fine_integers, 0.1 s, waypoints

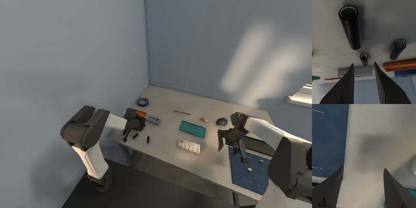R 400 -302 81, 3 -1 -100, 1 100 -1, 75. L 439 270 29, 66 -21 -72, 29 96 -1, 38. Camera 33 24 712, 70 21 -69, 29 -96 0
40012,-30182,8096,81,31115,-123,7500,43946,27013,2932,3495,23519,-1533,3800

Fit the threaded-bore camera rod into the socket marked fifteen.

40013,-30184,8095,82,31116,-124,7500,44071,26857,2113,3494,23631,-1553,3800
